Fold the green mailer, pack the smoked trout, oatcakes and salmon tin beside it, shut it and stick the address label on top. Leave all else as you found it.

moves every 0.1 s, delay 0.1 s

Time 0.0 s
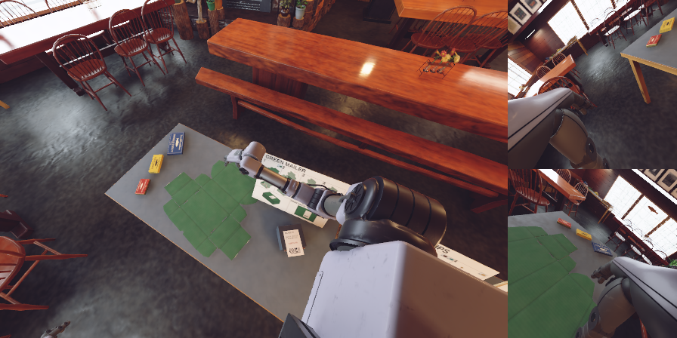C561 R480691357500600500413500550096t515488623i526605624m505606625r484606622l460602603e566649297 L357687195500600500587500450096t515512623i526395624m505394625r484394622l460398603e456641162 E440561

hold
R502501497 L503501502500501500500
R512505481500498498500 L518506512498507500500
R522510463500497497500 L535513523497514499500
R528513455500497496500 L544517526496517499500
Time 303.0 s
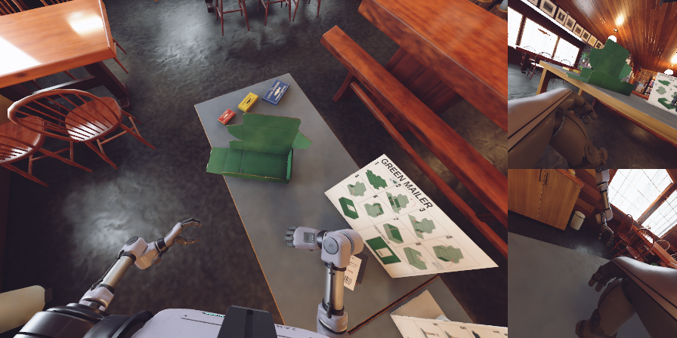C569 R550691242500600496401501512060t515509624i524584625m505584625r486584621l464585609e555647168 L438711253589546499487522403050t515486624i523421625m505420626r486420622l465421609e392629187 E508568

hold
L500501500
hold
R501501501 L500500501
R513498510504500504500 L506497516502499505500
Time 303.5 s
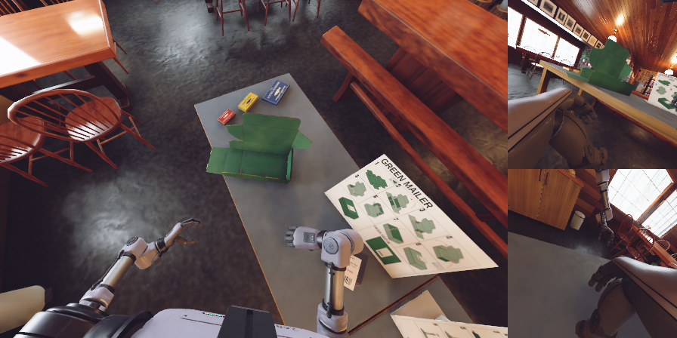C568 R550691242500600496401501512060t515509624i524584625m505584625r486584621l464585609e555647168 L438711253589546499487522403050t515486624i523421625m505420626r486420622l465421609e392629187 E508568

R528494522508501508500 L513493535503498512500
R532489532508501510500 L518489544503498515500
R524484539508501510500 L515485547504499515500
R511482543507501509500 L508482548503500514500
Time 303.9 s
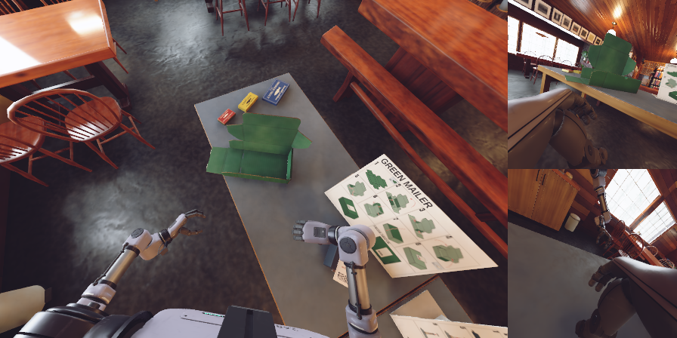C569 R558688251491600504401491512060t515509624i524584625m505584625r486585621l464585609e580644170 L443709265581558502486523404050t515486624i523421625m505420626r486420622l465421609e391629188 E508568

R503481544506501507500 L507480548502500513500
R498481544504501506500 L509480548502500512500
R493481543503501504500 L509481548501501511500
R489482544503501503500 L509483549500502510500
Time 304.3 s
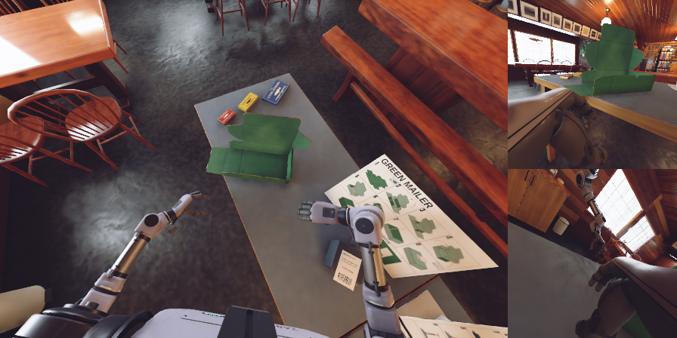C568 R561681268482598512403480512060t515509624i524584625m505584625r486585621l464585609e590644184 L446702283570571503481523405050t515486624i523421625m505420626r486420622l465421609e396634191 E508568

R486484543502501502500 L508486548500502510500
R483486543500501501500 L509488548500502509500
R481488543 L510489549500503508500
R479490543499501499500 L510491550500504508500
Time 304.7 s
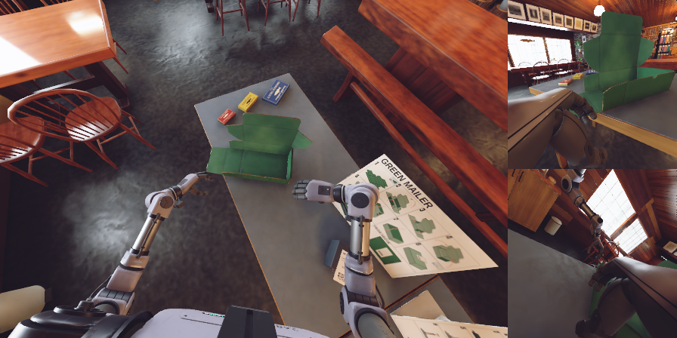C569 R556674287477596515404475513060t515509624i524584625m505584625r486585621l464585609e578649205 L449695305559581502475520405050t515486624i523421625m505420626r486420622l465421609e407644205 E508568

R478493543498501498500 L511493550499504507500
R478498543497501497500 L512495549499504506500
R476503543497501496500 L512497550499504506500
R477511541496501494500 L513499549499504506500
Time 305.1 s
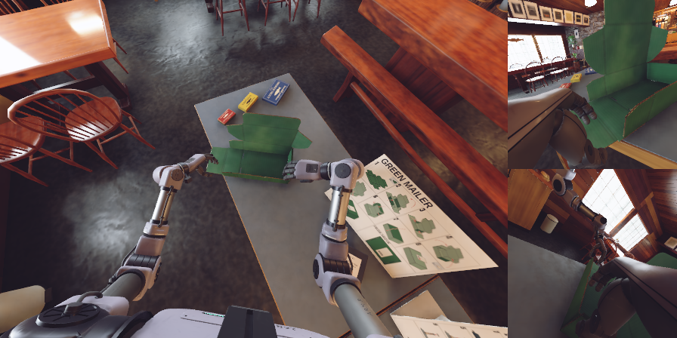C569 R547670306479597512404477515060t515509624i524584625m505584625r486585621l464585609e561647227 L454692326550586497468516407050t515486624i523421625m505420626r486420622l465421609e420648228 E508568

R478519539494501493500 L514500549499504506500
R481527534493501492500 L513501545500504505500
R485534528493501492500 L512501539500503504500
R488545521493501492500 L513503527500502503500
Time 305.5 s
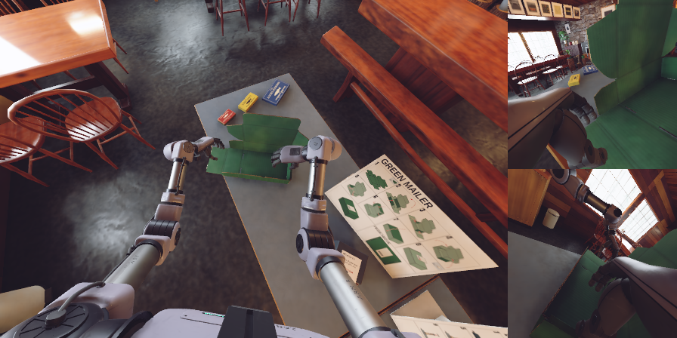C568 R536677325489599502402489518062t518507624i524584625m505584625r486585621l464585609e549638245 L460692350542590492459511409050t515486624i523421625m505420626r486420622l465421609e433642252 E508568

R490560514493500493500t489506501 L514504515500501502500
R498538507497500496500t498502500 L519504504
R501523499500500499500 L524504499
R502512496t501500500 L517503497
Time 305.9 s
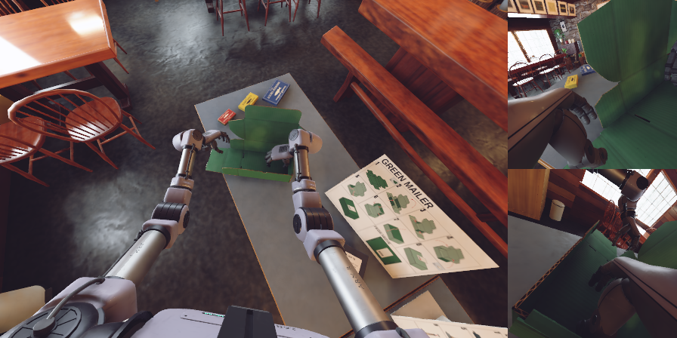C568 R533695332500600492402502519059t514510625i524584625m505584625r486585621l464585609e546628258 L467693358540591491457510410050t515486624i523421625m505420626r486420622l465421609e440637262 E508568

L506501498
hold
hold
hold
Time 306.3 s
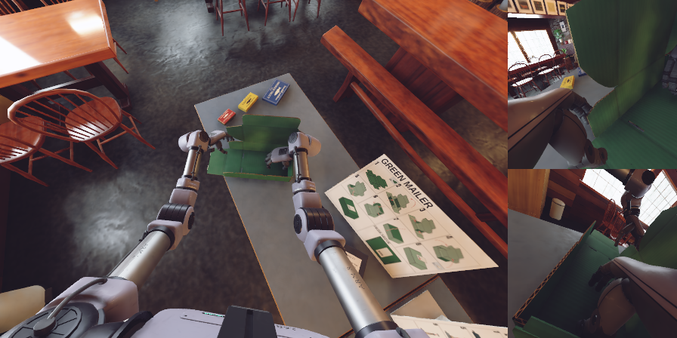C568 R533698331500600493402502519059t515510624i524584625m505584625r486585621l464585609e547628257 L471694358540591491457510410050t515486624i523421625m505420626r486420622l465421609e443638262 E508568

hold
R500505499
R500510497 L499500499500501500500
R500509497 L497500491500503500500
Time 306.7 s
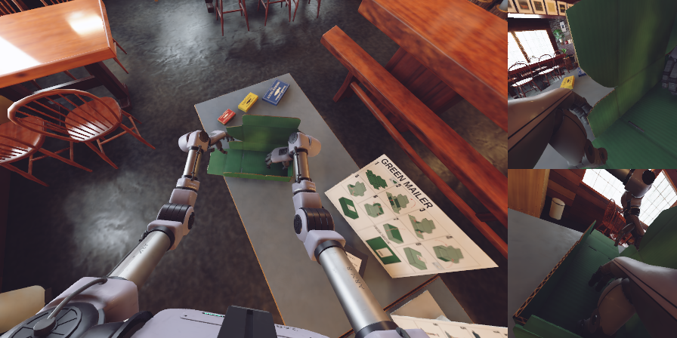C568 R533698331500600493402501519059t515510624i524584625m505584625r486585621l464585609e547628257 L471694358540591491457510410050t515486624i523421625m505420626r486420622l465421609e443638261 E508568

Rm500502502 L496499483500505500500
L497498478499506500500
Rm500503502 L500498478499506500500
L503498479500506500500
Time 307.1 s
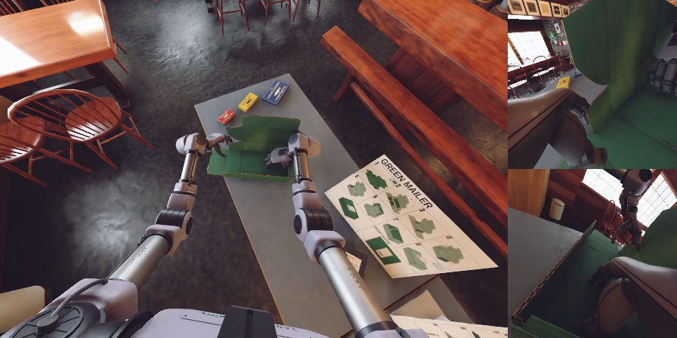C568 R532699331499600494402500519059t515509624i524584625m505583624r486585621l464585609e547629257 L470693352539591489452510413050t515486624i523420625m505420626r486420622l465421609e441641257 E508568

Rt499500500m500504503 L507498479500507500500
L511498481500508500500i500502500
Rm500505503 L515499484500508500500i500503500
L518499488500507501500
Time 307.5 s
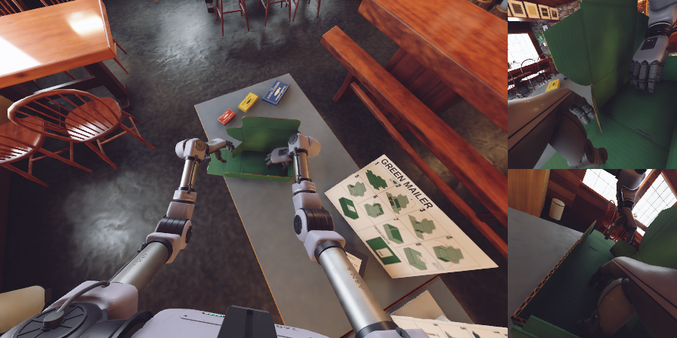C568 R532699331499600494402500519059t515509624i524584625m505582624r486585621l464585609e547629257 L472693344537592486444510417051t515486624i524419625m505420626r486420622l465421609e441644251 E508568

Rm500506503 L520499490500505501500
L520499493501503500500
Rm500507504 L521500496502500500500
L522501499503498500500
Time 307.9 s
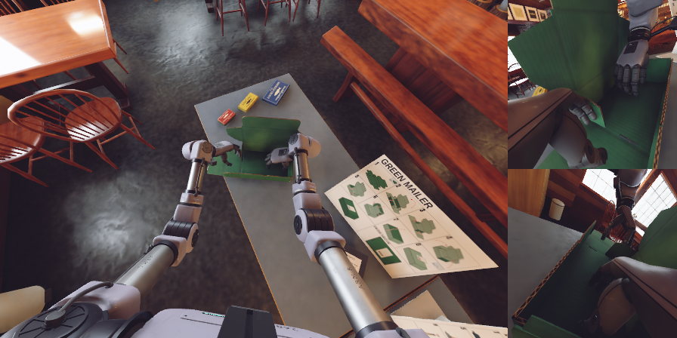C568 R532699331499600494402500519059t515509624i524584625m505582624r486585621l464585609e547629256 L481692339535592483437510423049t515486624i523422625m505420626r486420622l465421609e446645249 E508568

Rm500508504 L522502501504496500500i500499500
L520502504505493499500
Rm500509503 L518502505505492497500i500499500
L512502504503495498500i500499500
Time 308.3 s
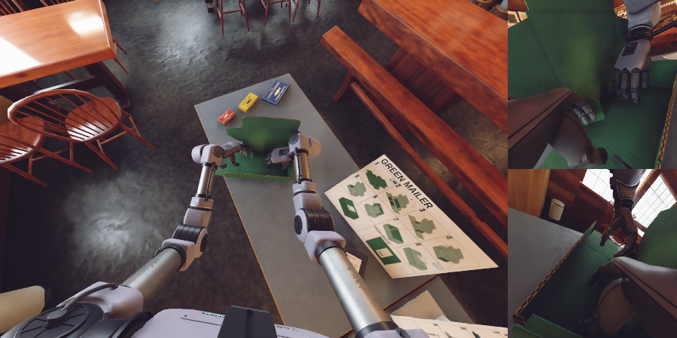C568 R532699331498600494402499519059t514509624i524584625m505582625r486585621l464585609e547629256 L490693340536593491442515420049t515486624i523422625m505421625r486420622l465421609e454646245 E508568

Rt501500500m500510503 L502500501500499500500
L490498497498504502500
L480497494495509503500
Rm500509503 L473498496494508502500
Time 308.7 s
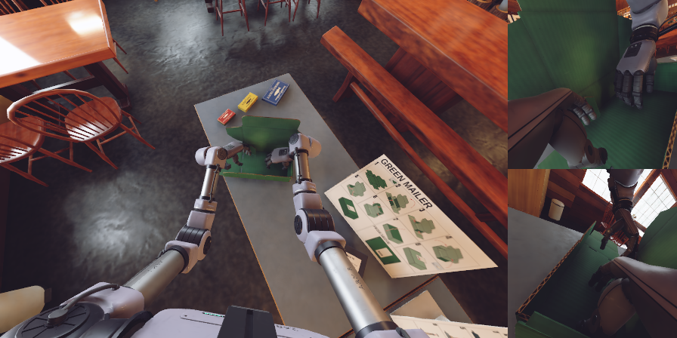C568 R533699331498600494402499519060t515509624i524584625m505584625r486585621l464585609e547629256 L491693340537593493444516419049t515486624i523421625m505421625r486420622l465421609e455646245 E508568

L471498499495505500500m500499499
Rm500510503 L470500502496501499500m500499500
L472500505498498499500
L482500504499498500500
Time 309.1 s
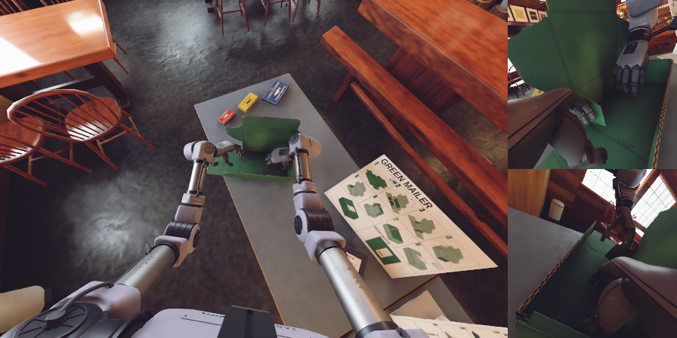C568 R533699331498600495402499519059t515509624i524584625m505583625r486585621l464585609e547629256 L480692339535592484438510422050t515486624i523421625m505420625r486420622l465421609e445645249 E508568

Lm500501500
Rm500511503
hold
Rm500511503
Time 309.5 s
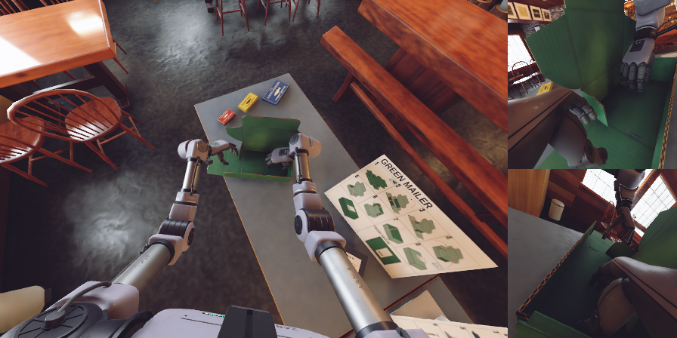C568 R533699331498600494402499519060t515509624i524584625m505584625r486585621l464585609e547629256 L476692340536592483439510421050t515486624i523421625m505420625r486420622l465421609e442644250 E508568

hold
hold
L498501499
Rm500512502
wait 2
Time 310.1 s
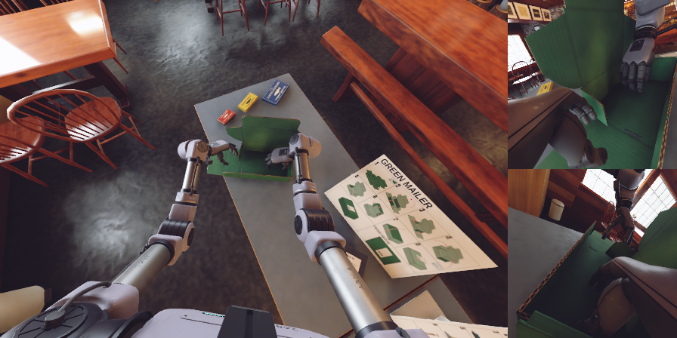C568 R533699331498600494402499519060t515509624i524584625m505584625r486585621l464585609e547629256 L475692340536592483439509421050t515486624i523421625m505421625r486420622l465421609e442644250 E508568

L485499483506499501500t500504500i500496500m500497500r500497500l499496500
L470499466511499502500t500507500i501493500m500493500r499493500l499493500
L463500457512499503500t500510500i501490500m500490500r499490500l498491500
L463498460512499504500t500511500i501489500m500489500r499489500l498492499
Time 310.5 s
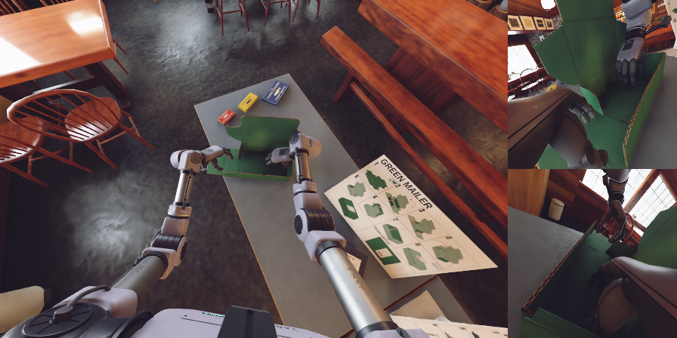C568 R533699331498600495402499519061t515509624i524584625m505586625r486585621l464585609e547629256 L469692334534594492440515422055t515488624i524418625m505418625r486418622l464417609e436648239 E508568

Rm500509503 L466498460510500507500t500512500i501489500m500489500r499489500l498492498
Rm500508503 L469499458508501510500t500511500i501490500m500490500r499490500l498492497
L479500456506503512500m500493500
L490500456504503513500
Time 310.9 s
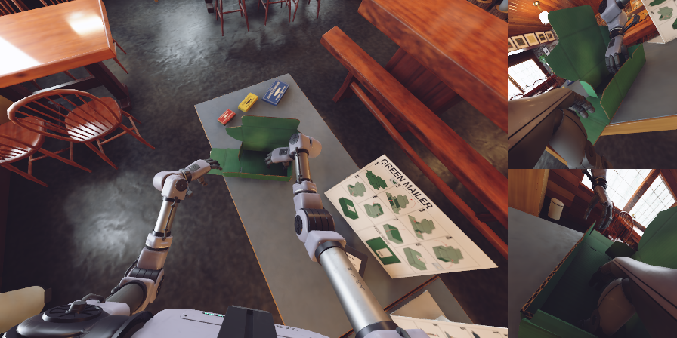C568 R533699331498600495402499519060t515509624i524584625m505586625r486585621l464585609e547629256 L454691317524597507438521424083t515502624i525404626m505404625r485404622l462407607e421649216 E508568

Rm500509502 L502502465502502510500
L512503478500501506500
L520504488
L523504495
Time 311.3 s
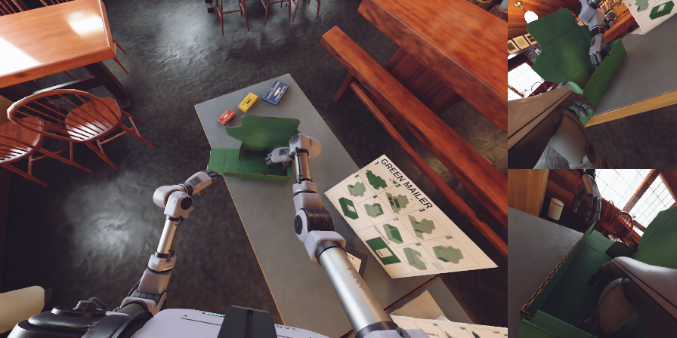C568 R533699331498600495402499519060t515509624i524584625m505585625r486585621l464585609e547629256 L455692302510599511433514427090t515506624i525401626m505401625r485401622l461403606e426650201 E508568

Rm500508502 L515502506
L505499516499500501500
Rm500506502 L502497520498500501500
L506497520
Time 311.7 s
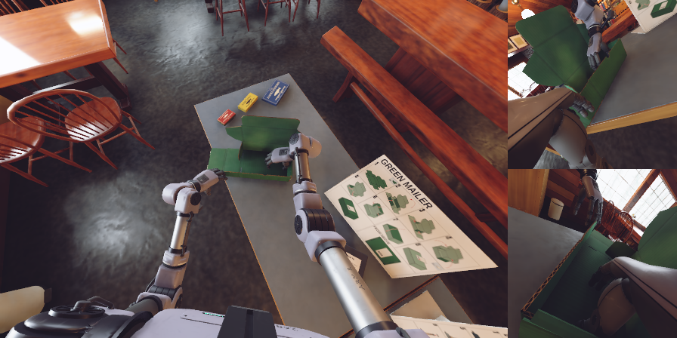C568 R533699331498600495402499519060t515509624i524584625m505585625r486585621l464585609e547629256 L461692306509599510433513427090t515506624i525401626m505401625r485401622l461403606e437652204 E508568

L509497518499499500500
L511497516498499500500
L514497514498499500500m500498499
Rm500507502 L517498511498499500500
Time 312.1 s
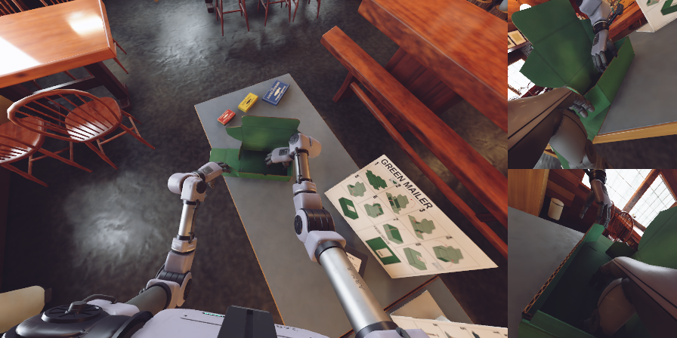C568 R533699331498600495402499519060t515509624i524584625m505585625r486585621l464585609e547629256 L465691314509599507434511426089t515506624i525401626m505402626r485401622l461403606e442653213 E508568

L519499507497500500500m500497499
Rm500507503 L520499504495501499500
Rm500506503 L520499502493504498500
L521499501492507496500m500500501
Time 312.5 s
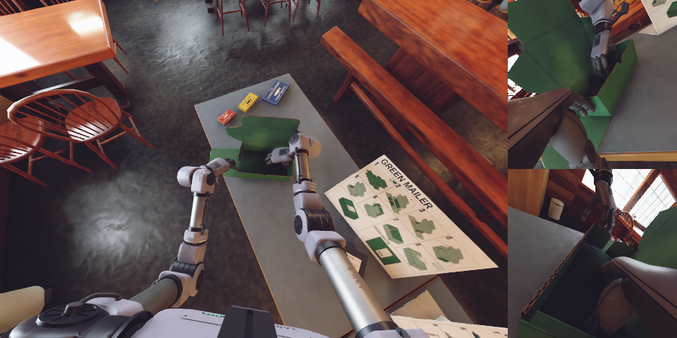C568 R533699331498600495402499519060t515509624i524584625m505585625r486585621l464585609e547629256 L473690317510599501433507426090t515506624i525403626m505400625r485401622l461403606e451652220 E508568

L520500498491510496500i500497499
L519501495490511496500m500501500
L518501490491510496500m500501500
L515501488492508497500i500497499
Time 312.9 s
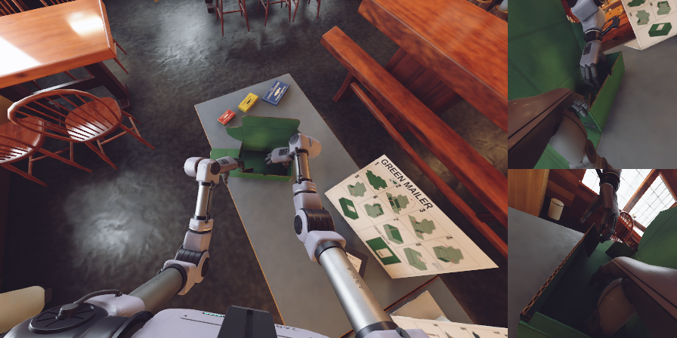C568 R533699331498600495402499519060t515509624i524584625m505584625r486585621l464585609e547629256 L482690316515598485424502436090t515506624i525401625m505400625r485401622l461403606e455651228 E508568

R500509494 L508501491
Rm500507502 L501501496
L491501502503496501500i500501501
L482501508508492503500i500502501
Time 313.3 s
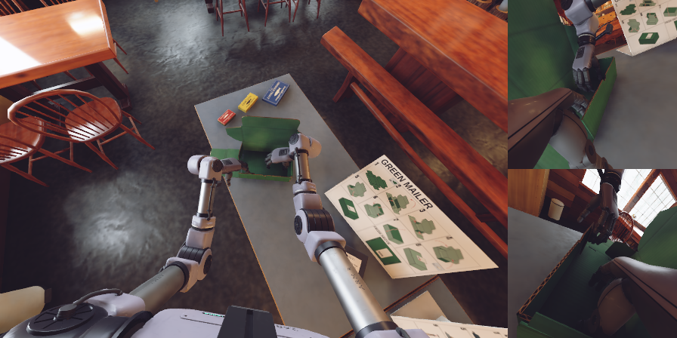C568 R533699331498600495402499519060t515509624i524584625m505584625r486585621l464585609e547629256 L485690314516597480421500439092t515506624i526398624m505400625r485401622l461403606e457650230 E508568

Rm500507502 L478501508510490504500
L479500503510490504500i500503501
L478501498510491504500
L476502495509493504500i500501500
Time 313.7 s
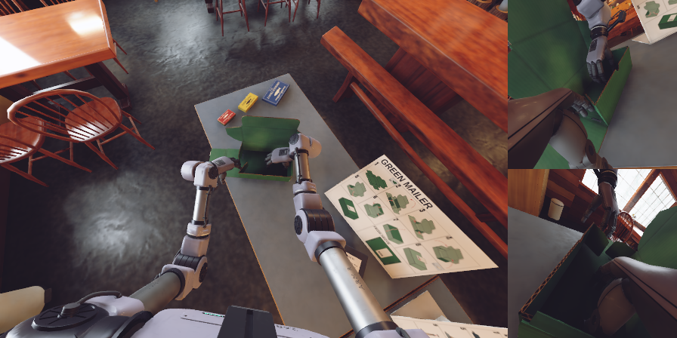C568 R533699331498600495402499519060t515509624i524584625m505585625r486585621l464585609e547629256 L476690317512599497431506428090t515506624i525401626m505400625r485401622l461403606e454651225 E508568

Rm500506502 L483501496505496503500
hold
Rm500506503
hold
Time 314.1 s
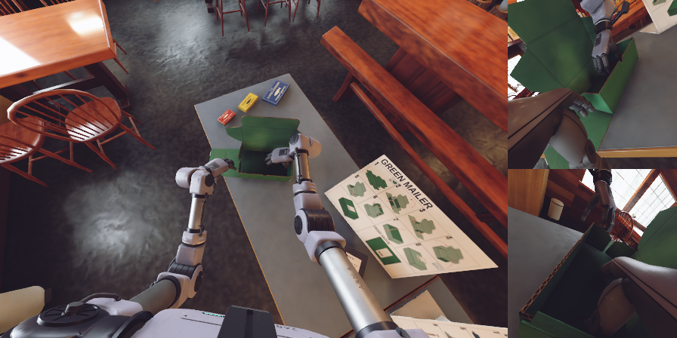C568 R533699331498600495402499519060t515509624i524584625m505585625r486585621l464585609e547629256 L471690317509600504434509425090t515506624i525401626m505400625r485401622l461403606e450652219 E508568

hold
hold
R500498504498497498500 L492503493500497493500t500503500i500497500m500497500r500497500l499498499
R501489512498494497500 L484505486499493487500t500506499i501494499m500493500r499493500l499495497
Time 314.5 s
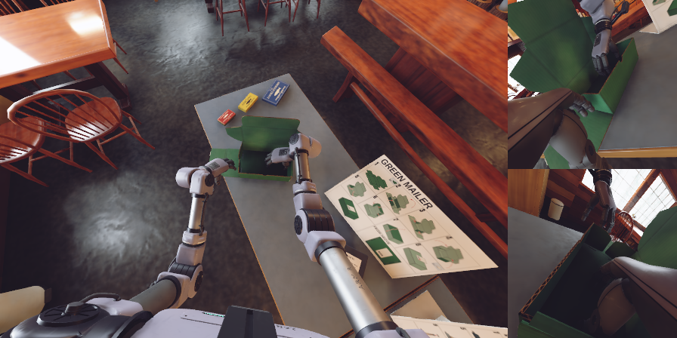C568 R533698331498600495402499518060t515509624i524584625m505585626r486585621l464585609e547629256 L471690317511599504435510425090t515506624i525401625m505400625r485401622l461403606e450652219 E508568

R498494510m500502500 L481505484498492485500i501494499
R499504502499498499500m500496498 L484503486498492484500
R501512495m500494498 L486504484498492483500
R500513495 L486505484498492483500
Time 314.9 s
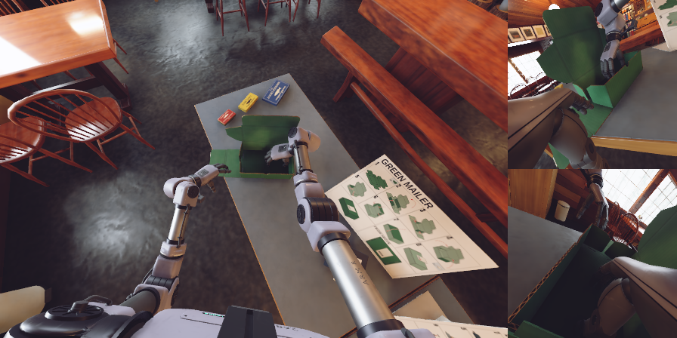C568 R533698334501600493401502513062t515509624i524584625m505588626r486585621l464585609e548622263 L464692310532595504448521417096t515512623i526394624m505394625r484394622l461401605e433652210 E508568

R500510496m500496499 L486505486498492484500
Rm500498501 L488506486498492484500
L490506486497492484500
Rm500498502 L490507487497492484500
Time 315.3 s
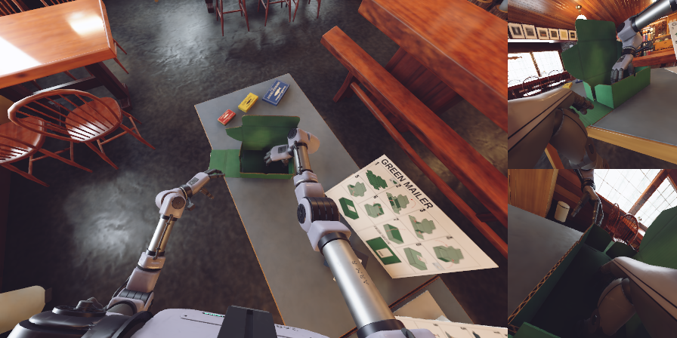C568 R532699334499600494401500513060t515510624i524584625m505585624r486585621l464585609e548622263 L460694304554584506465529411096t515512623i526394624m505394625r484394622l461401605e417647201 E508568

Rt499500500 L491508488498492484500
L491509489498492484500
Rt499499500m500498503 L492510490497491484500
L493511492497491484500
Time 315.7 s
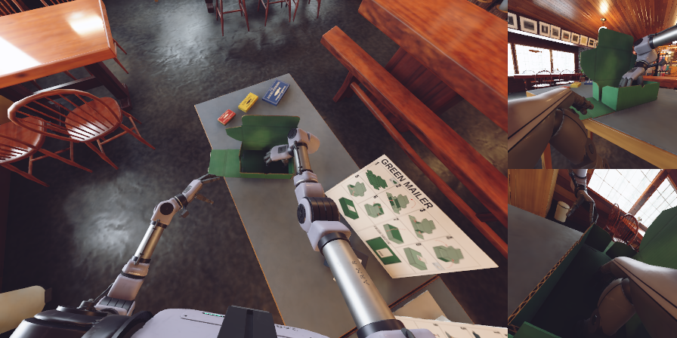C568 R532699334499600494401500513060t515510624i524584625m505585624r486585621l464585609e548622263 L456696300571569511483532407096t515512623i526394624m505394625r484394622l461401605e407643197 E508568

Rm500498503 L493514493497492484500
L493515496498492484500
L494516498498492484500
L494519500497491484500
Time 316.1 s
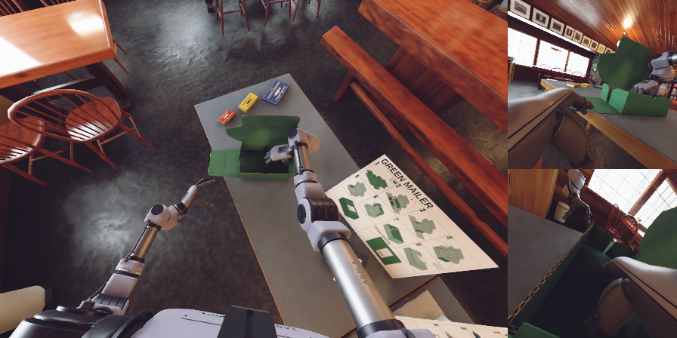C568 R532699334499600494401500512060t515509624i524584625m505584625r486585621l464585609e548622263 L453702298583552519503530405096t515512623i526394624m505394625r484394622l461401605e404641199 E508568

L495523503497491484500
L495524505498492485500
L497521508499493488500
L498516511499495491500
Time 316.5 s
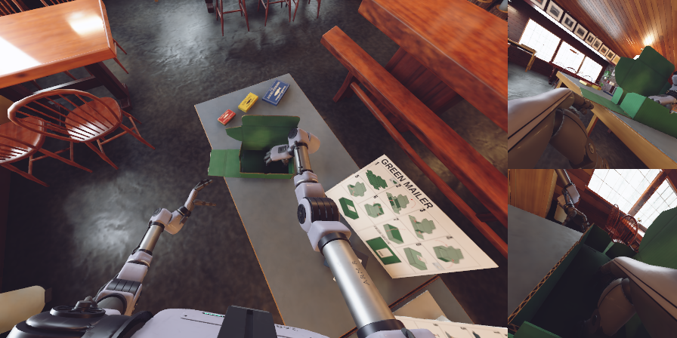C568 R532699334499600494401499512060t515509624i524584625m505585625r486585621l464585609e548622263 L451711301590532529522524405096t515512623i526394624m505394625r484394622l461401605e409645207 E508568

L500509515
Rm500498503 L501504519499499499500
L502501520
L502501519
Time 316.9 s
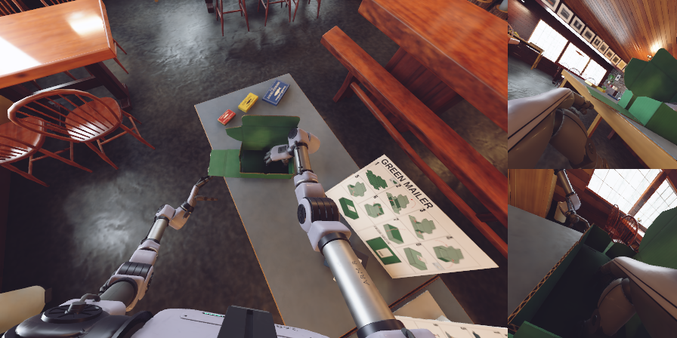C568 R532699334499600494401499512060t515509624i524584625m505584625r486585621l464585609e548622263 L451714308591527532527522406096t515512623i526394624m505394625r484394622l461401605e414647218 E508568

Rm500499502 L501501512
hold
hold
L501500498
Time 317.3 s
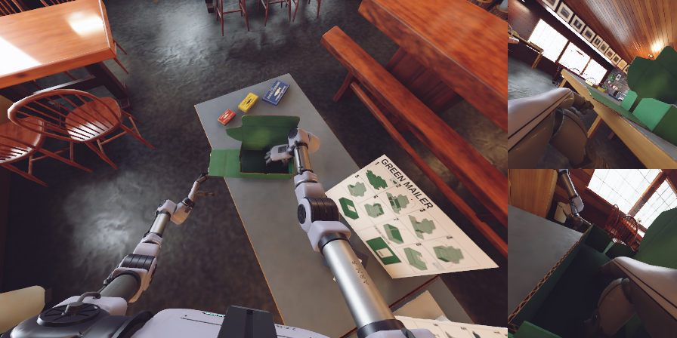C568 R532698334499600494401499512060t515509624i524584625m505584626r486585621l464585609e548622263 L451714313591527532526522406096t515512623i526394624m505394625r484394622l461401605e416647224 E508568

hold
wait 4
L501501498
Rm500500501
hold
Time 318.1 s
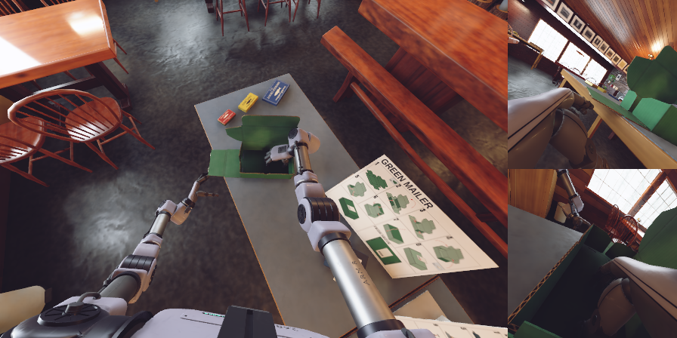C568 R532698334498600494401499512060t515509624i524584625m505584626r486585621l464585609e549622263 L451714312591528532526522406096t515512623i526394624m505394625r484394622l461401605e416647223 E508568

hold
L500489500t500497501i500503501m500503500r500503500l501504502
Rm500499502 L501478501t500494501i499507501m500507500r501507500l502507503
L501474501502501501500t500491501i499510501m500510500r501510500l502509504
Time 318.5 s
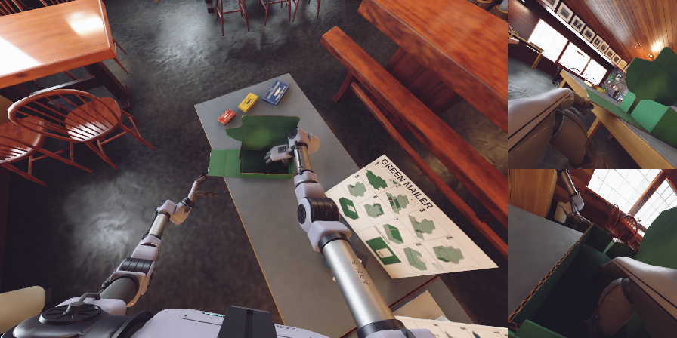C568 R532699334499600494401499512061t515509624i524584625m505585625r486585621l464585609e548622263 L452711313591528532526522406096t515511624i526396625m505395625r484396622l461403606e415647221 E508568

L503474502504501502500t500489500i499510500m500511500r501511500l501504502
R503508496 L505476503507501503500t500489500i499510500m500511500r501511500l501503501
Rm500499503 L506478503510502504500t500498500i500499500m500501500r500506500l500499500
L509481503512503505500t501488501i500507500m500504500r500506500l500502500
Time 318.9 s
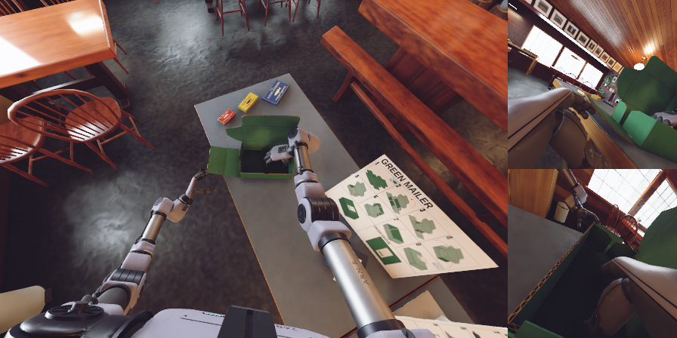C568 R532699334499600494401499512061t515509624i524584625m505585625r486585621l464585609e549622263 L453700314590529533524530408074t515498624i525409626m505408625r485409622l463412609e410645214 E508568

L511482504514503506500t501473498i499514499m500508499r500503500
L512484505515503507500t503458493i498524498m500514499
L512486505515503507500t503462490i498522497m500514498
Rm500499502 L513487505515503507500t499519501i501490500m500498500
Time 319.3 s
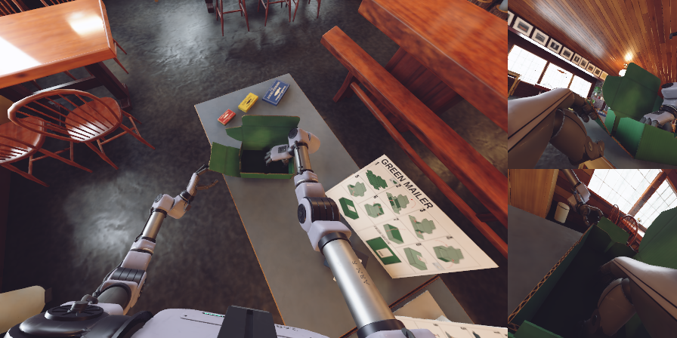C568 R532699334499600494401499512060t515509624i524584625m505584625r486585621l464585609e549622263 L457692316588531535516551415030t516467622i523426625m505418624r486413622l464413609e410645214 E508568

L514487506515504507500i502480501m500493501
L514489505515504507500i502475501
L514489506515503507500i501484499
L514490505514503507500
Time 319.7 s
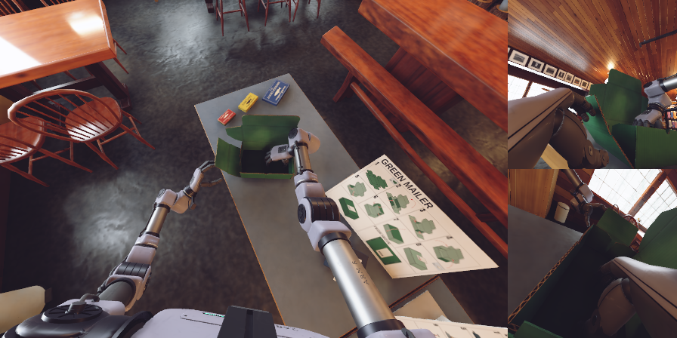C568 R532699334499600494401499512060t515509624i524584625m505584625r486585621l464585609e549622263 L463687319587532538505570429064t515491624i524410625m505413625r486413622l464413609e413646218 E508568

L514491505514504507500
L514493504514504507500i500499500
L514494504514503507500i500502501
L514495504515503507500i500504501
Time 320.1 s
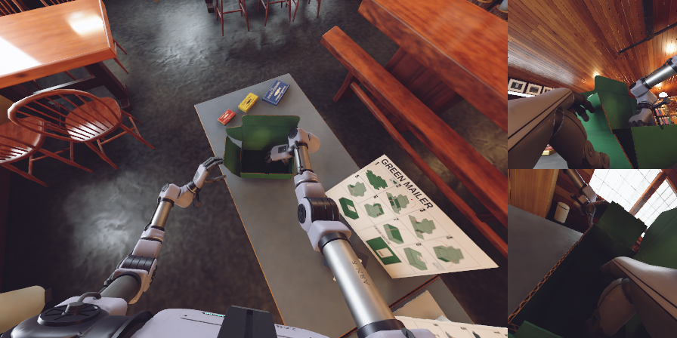C568 R532699334499600494401499512060t515509624i524584625m505584625r486585621l464585609e549622263 L469683322585533541493584446069t515493624i525405625m505413625r486413622l464413609e416647223 E508568

L513495504515503507500i499505501
L512496504514504508500i499506500
L513497504512505508500i499505500
L516496503508508507500i500505500
